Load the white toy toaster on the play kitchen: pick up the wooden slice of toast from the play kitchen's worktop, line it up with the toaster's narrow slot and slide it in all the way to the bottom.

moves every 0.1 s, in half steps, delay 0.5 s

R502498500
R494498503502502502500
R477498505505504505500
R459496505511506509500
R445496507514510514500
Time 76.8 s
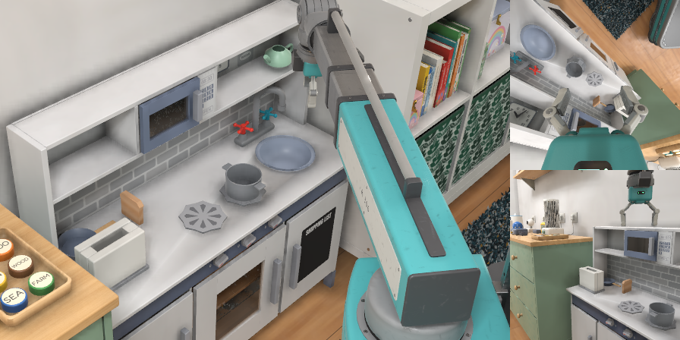C538 R542745628500600501503501400070e557696604

R429492507518512518500
R411488505519516523500
R403482500521518527500
R400476497521518529500
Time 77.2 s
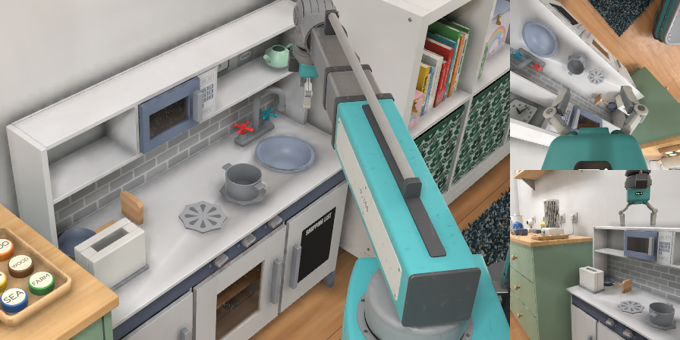C538 R539745628498600504501504400070e556696602

R400472493518520533500
R401466489518520535500
R403460486516520536500
R404456482513522540500
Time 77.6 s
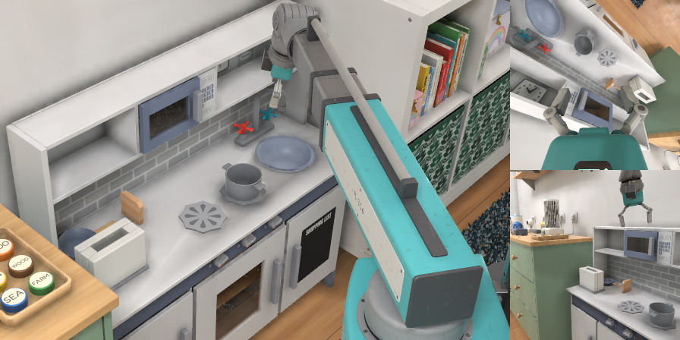C538 R521744628485597519489518402070e547696596

R406450478511522542500
R411446474509520543500
R415442473506520545500
R423440472504520545500
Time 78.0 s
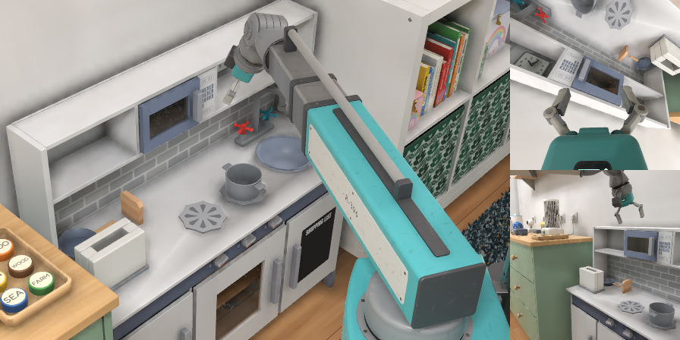C538 R499740626467587536469526409070e535696586

R437444472501516540500
R451448476500512532500
R466456484501510524500
R477462489500506518500
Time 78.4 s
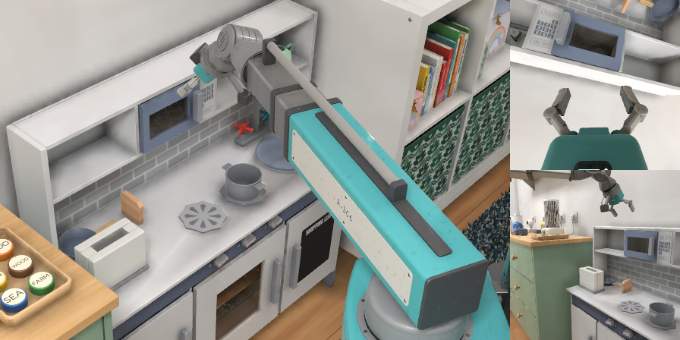C538 R478732620450571550447520418070e525696575

R491470495498504512500
hold
hold
R505480507
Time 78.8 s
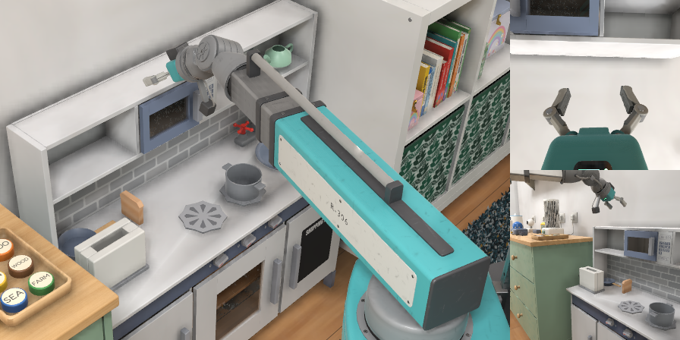C538 R464725614439554558434505425070e517696565

hold
R505484505
R505490505
R505496505e420514510
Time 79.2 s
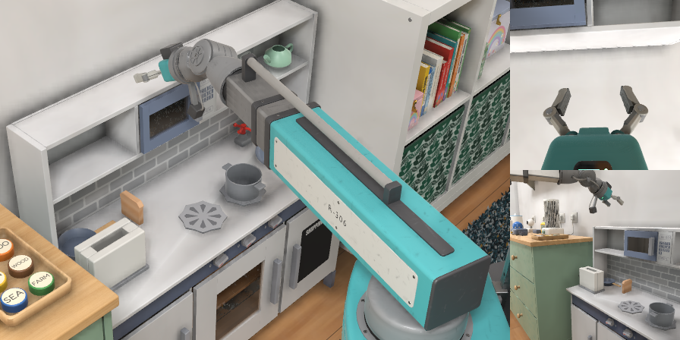C538 R461723612437550560431500427070e515696561

R505502507e420522512
R505510507e420528512
R505518505e422536510
R505524505e420540510
R505530505e420544510
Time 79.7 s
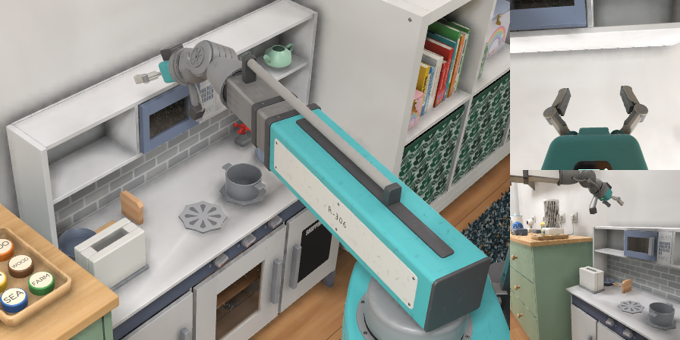C538 R461724612437550560431501427070e515697561

R503536504e420544512
R503536504e420544512
R505534505e424544510
R505532505e424544510
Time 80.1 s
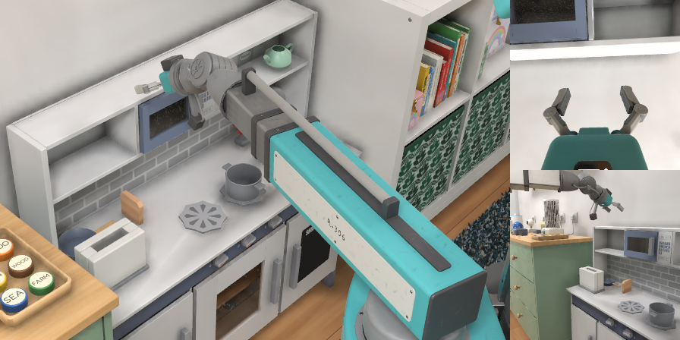C538 R461731612437550560431501427070e515703562

R503534504e424544510
R503532504e426544509
R505530505e428544509
R506530503e428544509
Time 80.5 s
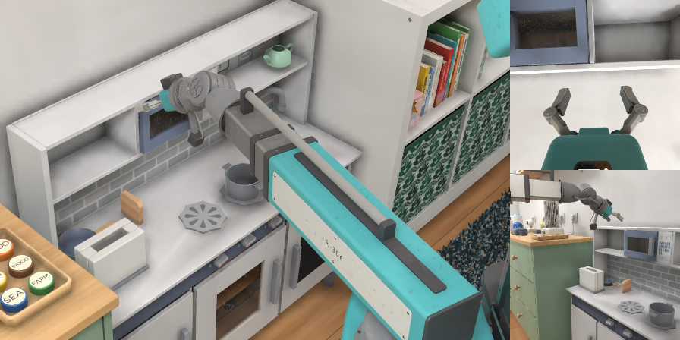C538 R461741612438551559431501427070e514713562

R504532502e428544509
R503532504e428544509
R503532504e430544509
R503532504e430544509
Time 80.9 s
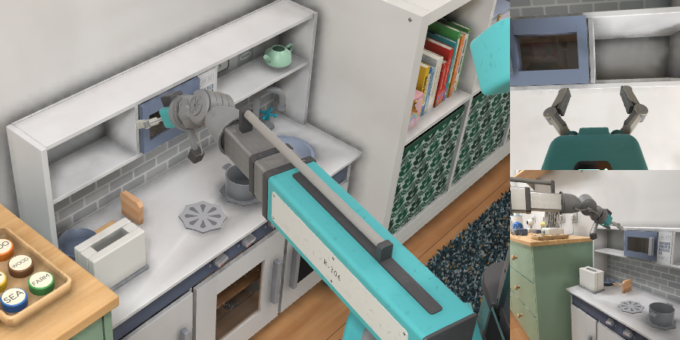C538 R461751612438551559431501427070e514723562

R503532504e432544509
R505530505e433544507
R504530502e434544508
R504530502e434544508
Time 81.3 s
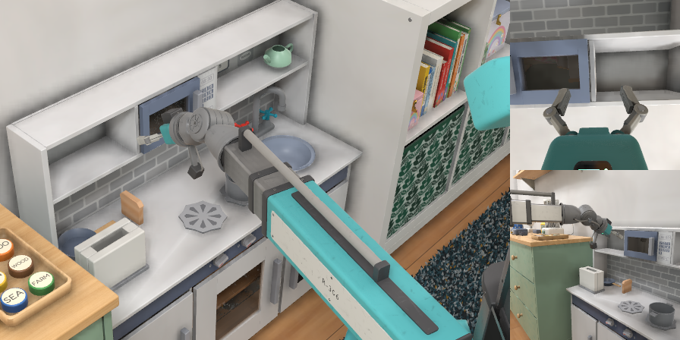C538 R461762612438551559431501427070e514733562

R504530502e434544508
R503530504e436544508
R503532504e434544510
R504532502e436544508
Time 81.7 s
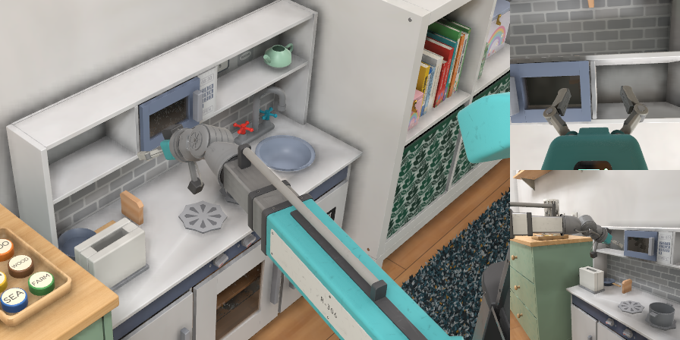C538 R461771612438551559431501427070e513743562

R504532502e436544508
R504532502e438544508
R503532504e438544508
R504530502e440544509
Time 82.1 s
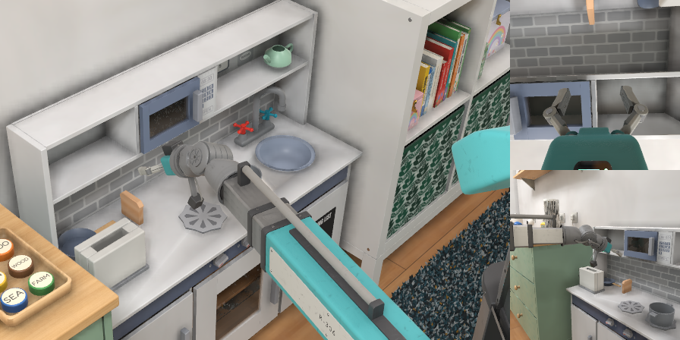C538 R461781612438551559431501427070e513753562

R504530502e441544507
R502530502e441544507
R501530504e440544509
R504528502e443544507
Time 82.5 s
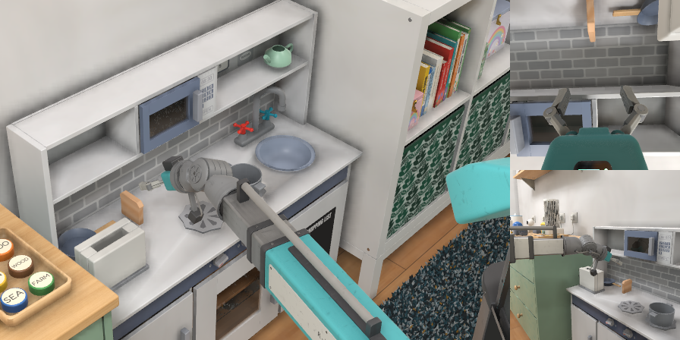C538 R461792612438552559431501427070e512763562

R504524502e445544505
R502516502e447540505
R502506502e447528505
R504496502e447516505
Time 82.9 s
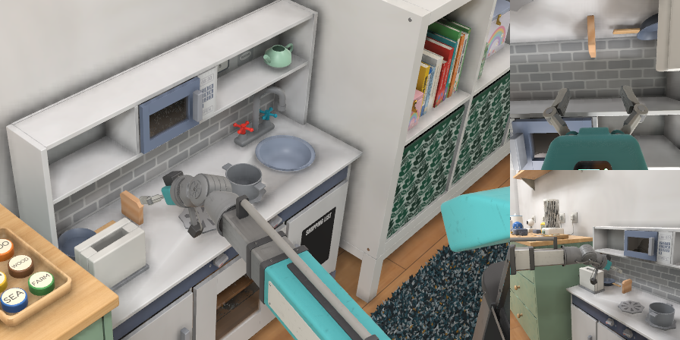C538 R461802612438551559431500427070e512773562

R504488502e447508507
hold
hold
hold
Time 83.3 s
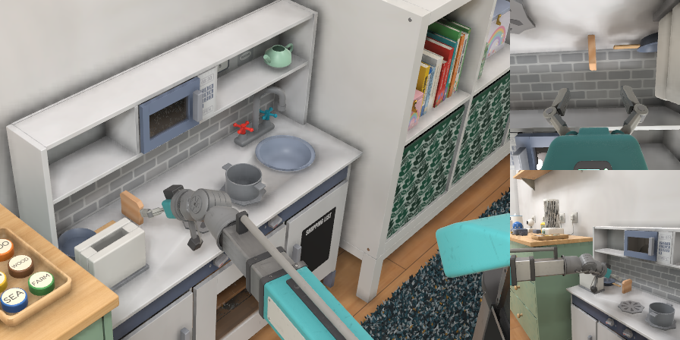C538 R461810612437550560431500427070e512782562

hold
hold
R492480515498500500491
R478482529498498500483
R466484542496498499500
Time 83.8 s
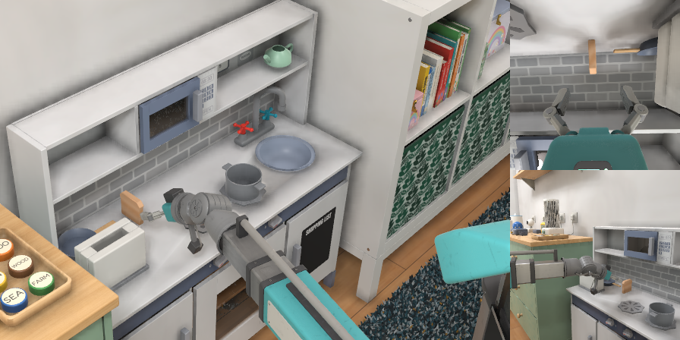C538 R461812612437550560431500427070e512785562

R459484549496500498477
R455486551497500496500
R455486549495500495483
R465486540495500495500
R476484529495498495500
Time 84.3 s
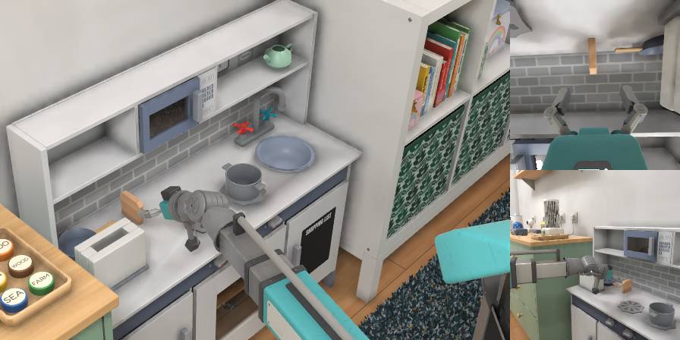C538 R459812615437550559432500427067e510785565

R488482517494498497500
R495480509496500498500
hold
hold
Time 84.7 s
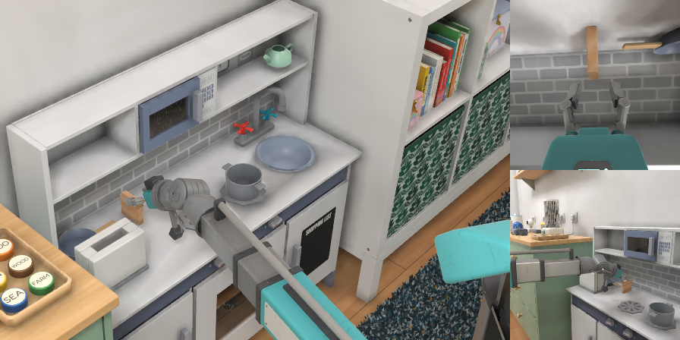C538 R449814625438553558431500427040e500785576

hold
R502474502498500500475
hold
hold
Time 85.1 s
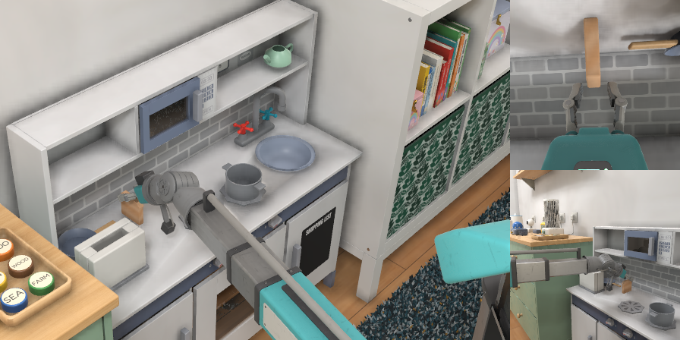C538 R445816629440557556432500427036e495785581

R502472500500498500500
hold
hold
R501474504498500500496
hold
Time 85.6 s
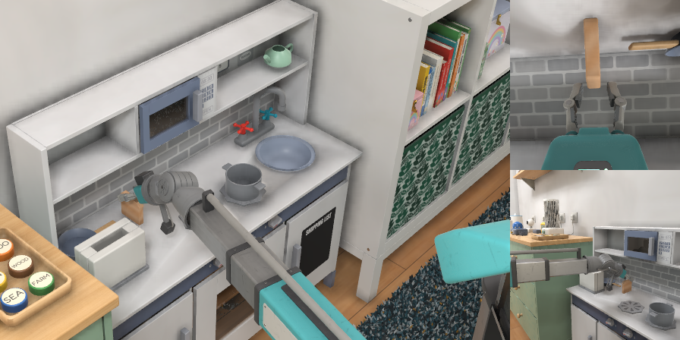C538 R445816629440557556431500427033e495785581

R502474502500500500496
hold
R504472501
R508468497502500502500
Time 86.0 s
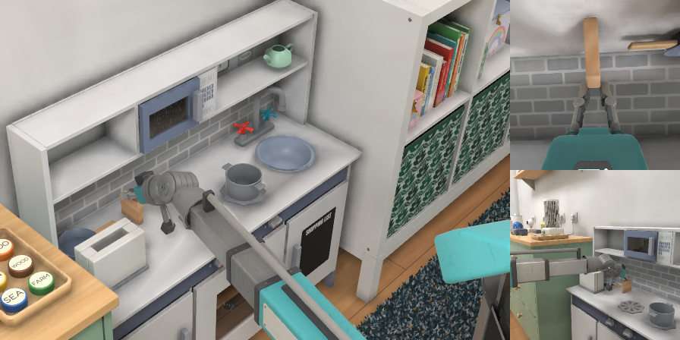C538 R445816629440557556432500427014e495785581

R516462488505496507500
R527458479507492507500
R538460471505486507500
R549466464501478504500
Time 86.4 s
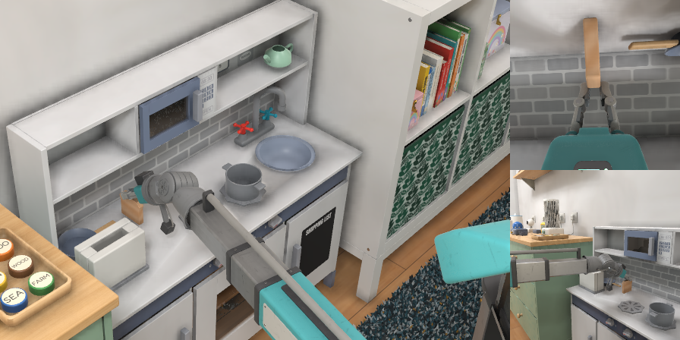C538 R445816629440556556432500427013e495785581

R551472460502474502500
R549476462500478500500
R541480467498486500500
R531480476498492500500
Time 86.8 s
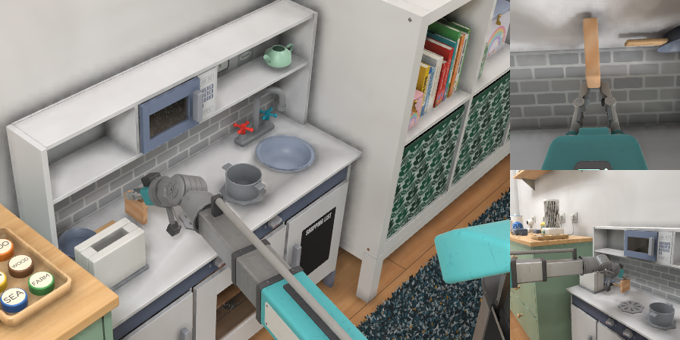C538 R449813626435551556434500424013e499785578

R520482486
R511482495
hold
hold
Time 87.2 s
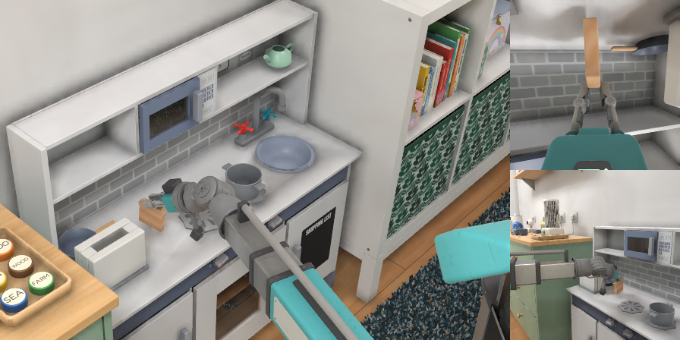C538 R459811617426549546448500415013e513785573

hold
R502480502
R502470502e445486505
R502454502e445472505
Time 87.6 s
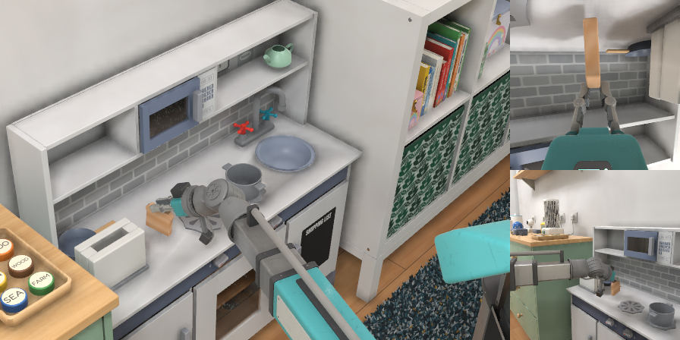C538 R463811614425549544450500414013e518785570

R502440502e447460505
R504430502e447456503
R504426502e447456503
R504428502e445456503
R502430502e443456505
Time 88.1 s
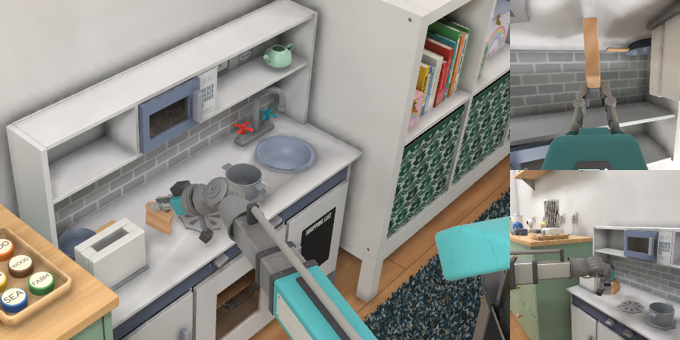C538 R463809614425549544450500414013e518783570

R502432502e443456505
R502434502e441456505
R504432502e441456505
R504434502e441456505
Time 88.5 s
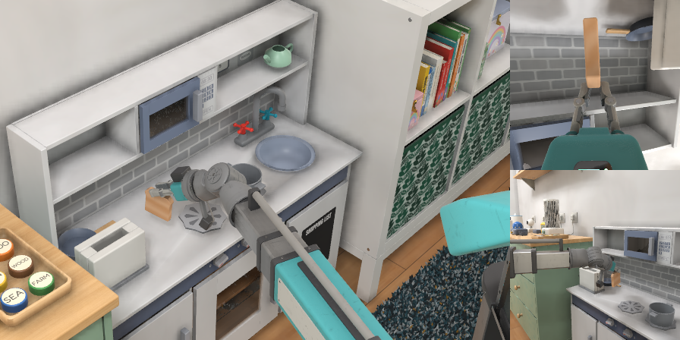C538 R463798614424548544450500414013e518774570

R504438502e439456506
R502448502e436460508
R502464502e434476508
R503478504
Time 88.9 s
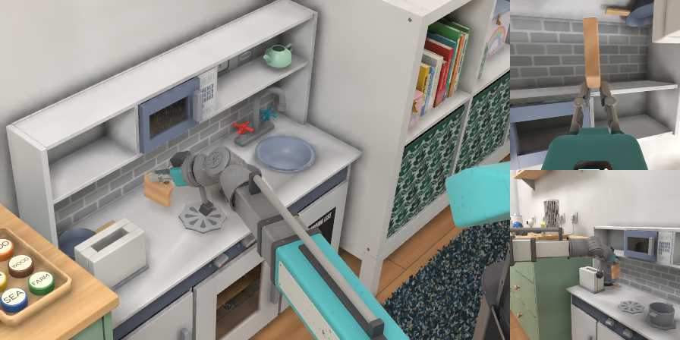C538 R462788614424548544450500414013e519764570

R503484504
hold
hold
R502482502498498500500
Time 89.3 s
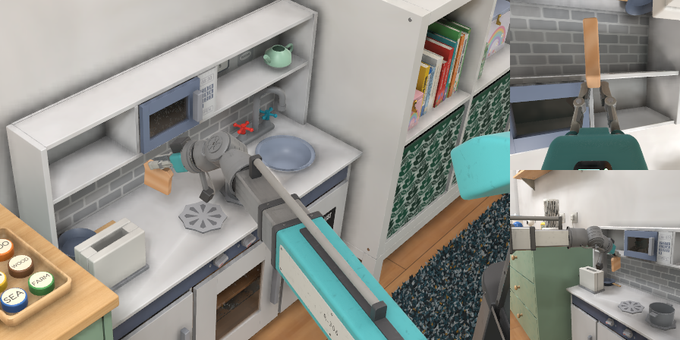C538 R462780613425549544450500414013e519754570

R499482496498490500500
R494482487500482500500
R488482480500474500500
R485484476498466498500
R480486469498458498500
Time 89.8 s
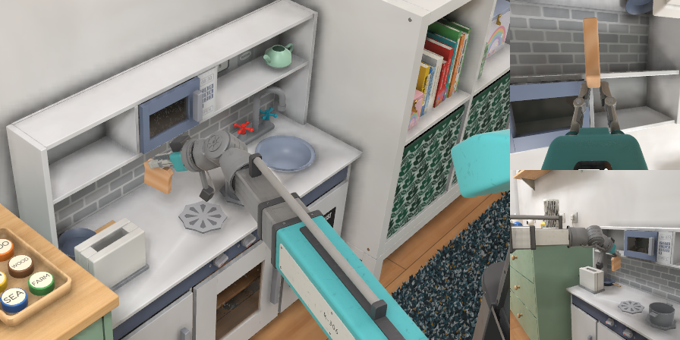C538 R462780614425549544450500414013e519754570

R475486462498454498500
R473486460498450498500
R473486460498448498500
R471486460499446496500
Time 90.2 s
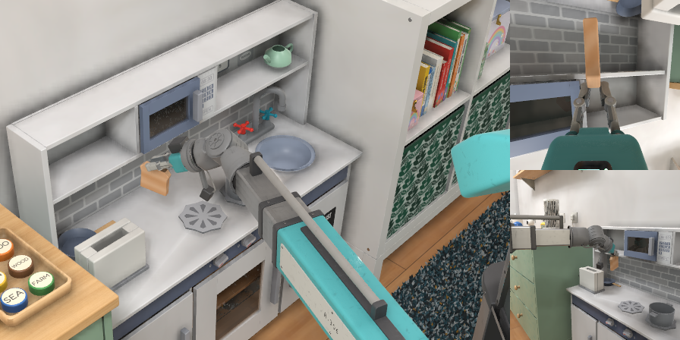C538 R461780610420549535460500408013e519754572

R471486458499446496500
R471484458499448496500
R471484458499448496500
R471484460501450496500
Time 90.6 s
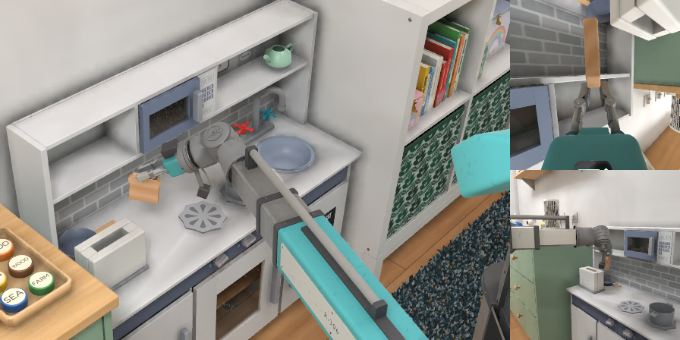C538 R455780602414550506493500400013e517754577

R473482462501454496500
R478480467501460496500
R481480473502466496500
R486478480502474496500
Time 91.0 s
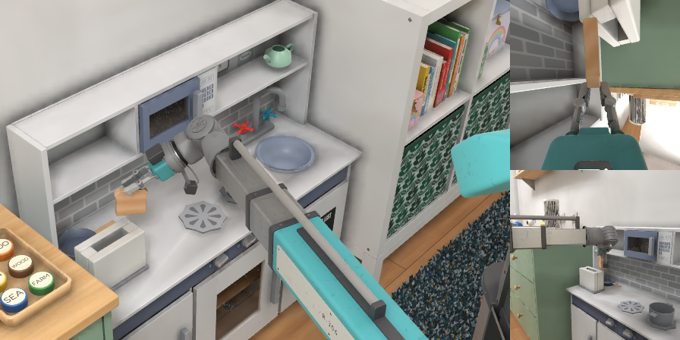C538 R448782593419552472532499405013e508754584

R490474485500482498500
R497472494500490498500
R498472498500494498500
R502470502500498500500
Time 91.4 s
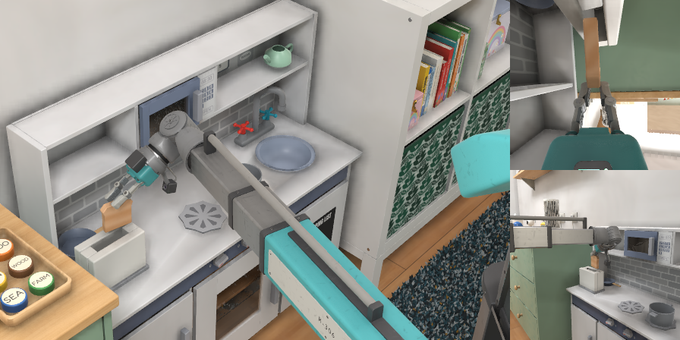C538 R442784584435555447563499422013e495754589

hold
hold
hold
R500470500
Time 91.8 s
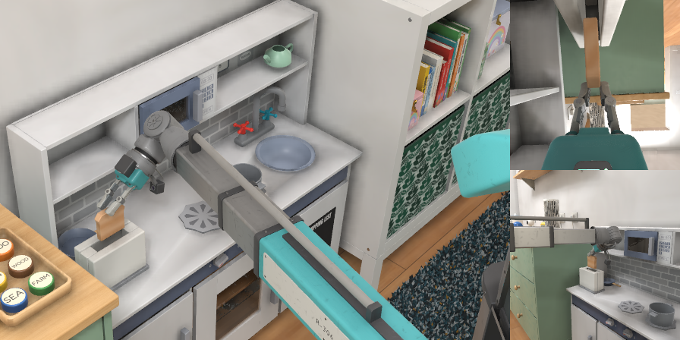C538 R440785580444556439573498432013e489754589

R499468496500502500500
hold
hold
R502470502500500500500
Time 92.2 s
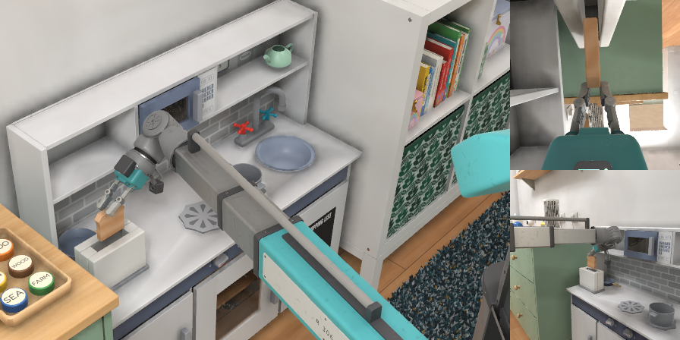C538 R440785580445556438574498433013e489754589

hold
hold
hold
R501474504
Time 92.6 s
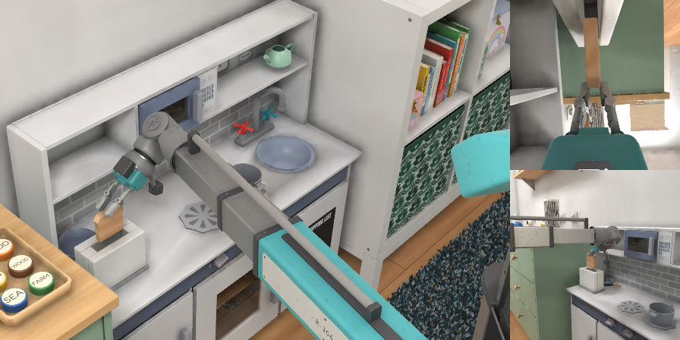C538 R439785579444556439573499432013e489754588

R501486504e433516506
R502504502e433532504
R502518502e433542502
R502526502e433546502
R502526502e433544502
R502524502e435544502
R501514504e439544506
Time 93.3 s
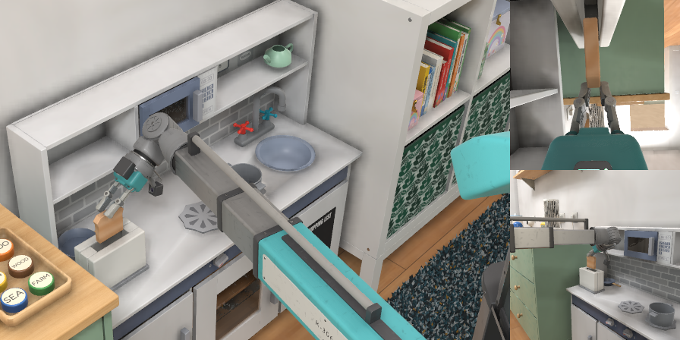C538 R439786579444556439573499432013e489755588

R501496504e441534507
R502480502
hold
hold
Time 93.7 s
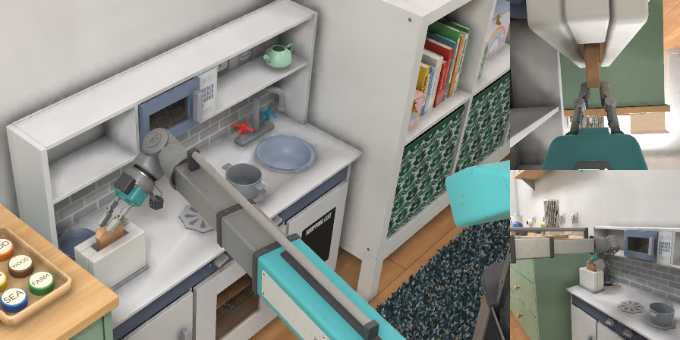C538 R439796579445557439573499432013e488765588

hold
hold
R502470502500500500519
hold
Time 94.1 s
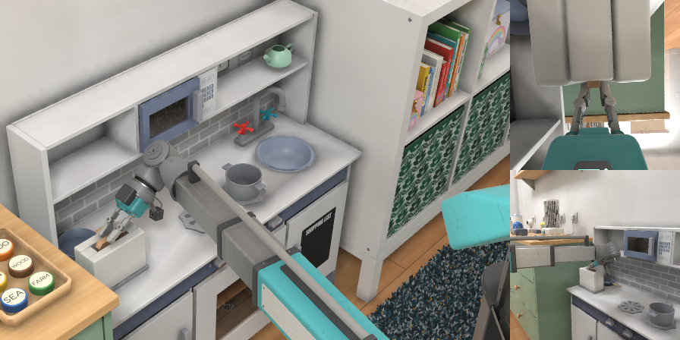C538 R439803579444556439573499432013e488772588

hold
hold
hold
hold
R505468505498500502538
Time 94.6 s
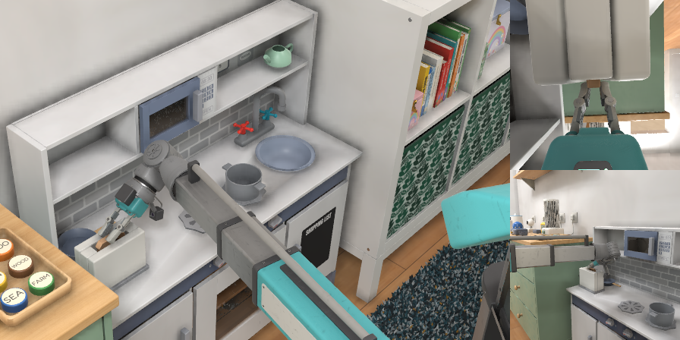C538 R439802579444556439573499432014e488771588

R511464511498500504500
R520458517495500505500
R530452520491500507500
R544446522487500510500
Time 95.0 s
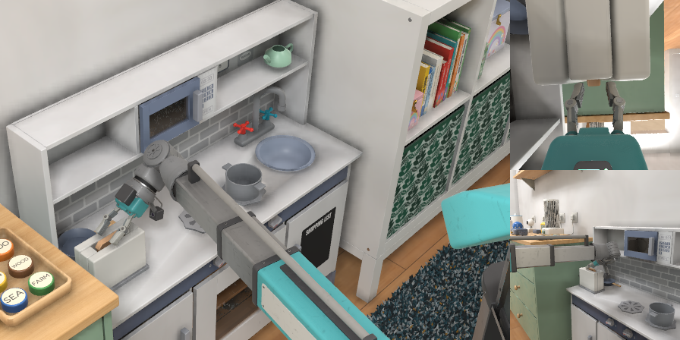C538 R439802579444556439573499432033e488771588

R558444522484500512500
R564444516486500512500
R561448512488500513500
R552456507491500509500
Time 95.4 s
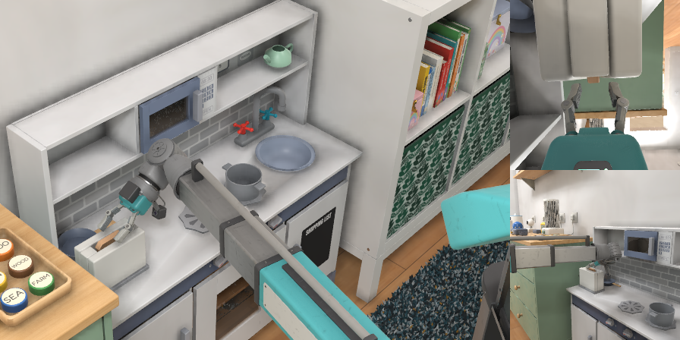C538 R441801581443553438573499432044e490772590

R540462503493500507500
R526468501496498503500
hold
R504480502498500500500
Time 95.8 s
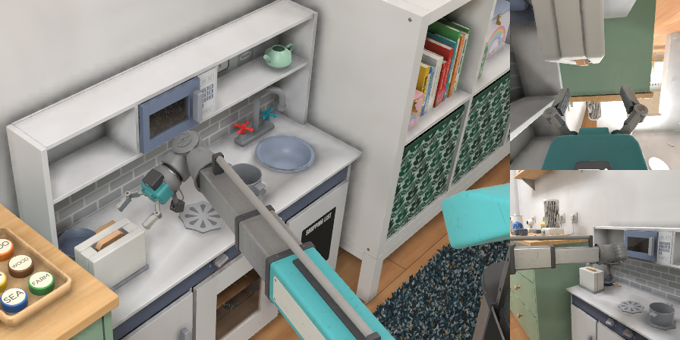C538 R453795584438541433573499432070e502771595

R502480502
hold
hold
hold
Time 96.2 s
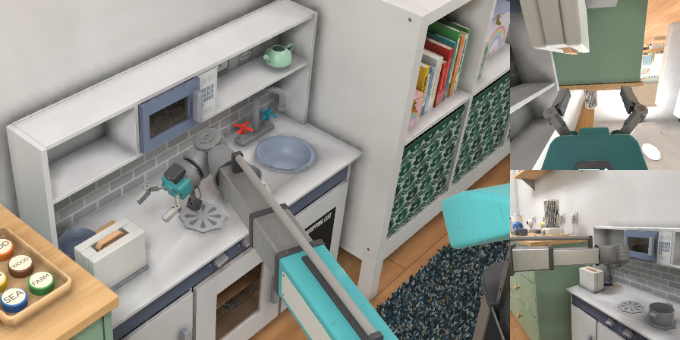C538 R461791585436534431573499432070e511771596

hold
hold
hold
hold
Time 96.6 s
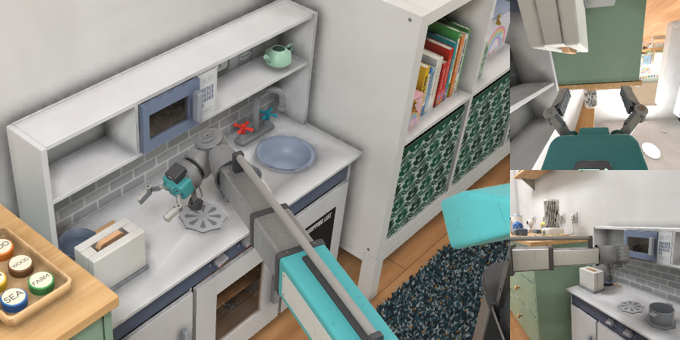C538 R462791585436534431573499432070e511771596

hold
hold
hold
hold
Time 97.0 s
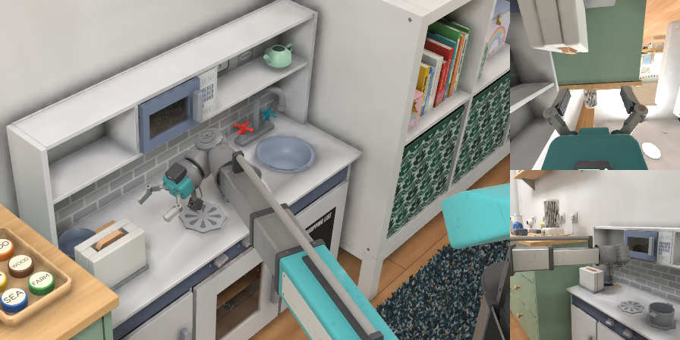C538 R462791585436534431573499432070e511771596

hold
hold
hold
hold
